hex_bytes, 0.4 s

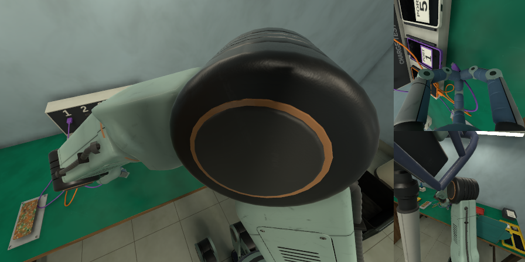R -279 492 277, -17 85 49, 0 50 -87, 0, tips 0 -5 132, 7 4 133, -8 4 133. Base. Camera 558, 0 74 67, 100 0 0

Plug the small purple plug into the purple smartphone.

79486E8AD961707460FB88007F580E81980E81C7E780D81C800800800
